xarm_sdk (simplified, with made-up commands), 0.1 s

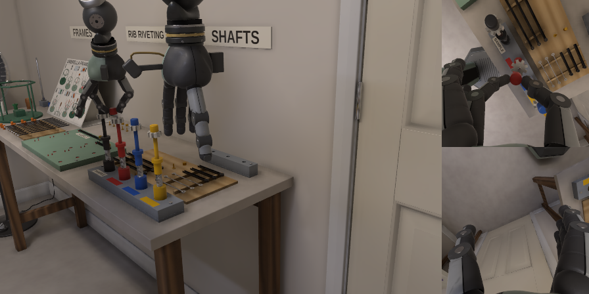R 483 -374 274, 0 0 -100, 0 100 0, 126, tips 0 -75 145, 23 74 147, 0 74 147, -23 74 147. L 394 86 238, 3 26 -96, 97 -22 -4, 15, tips 0 18 144, 23 -82 143, 0 -15 147, -23 -82 143. Base. Camera 325 -989 465, 30 90 -32, 94 -33 -4
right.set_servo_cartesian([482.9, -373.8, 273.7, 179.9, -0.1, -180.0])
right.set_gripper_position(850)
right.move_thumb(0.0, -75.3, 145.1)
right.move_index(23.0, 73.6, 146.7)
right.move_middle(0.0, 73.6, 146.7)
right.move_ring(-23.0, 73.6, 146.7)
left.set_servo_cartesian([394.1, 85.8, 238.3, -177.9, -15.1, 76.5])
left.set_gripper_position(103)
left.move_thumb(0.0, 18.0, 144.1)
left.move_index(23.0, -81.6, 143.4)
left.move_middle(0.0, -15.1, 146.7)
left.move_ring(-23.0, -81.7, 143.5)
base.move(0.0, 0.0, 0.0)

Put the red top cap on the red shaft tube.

right.set_servo_cartesian([483.1, -373.6, 273.7, 180.0, -0.1, -180.0])
left.set_servo_cartesian([397.4, 90.1, 237.7, -177.9, -15.0, 76.5])
left.set_gripper_position(0)
left.move_thumb(0.0, 13.6, 142.5)
left.move_index(23.0, -81.4, 143.4)
left.move_middle(0.0, -8.5, 144.3)
left.move_ring(-23.0, -80.8, 143.9)
base.move(0.2, 0.0, 0.0)
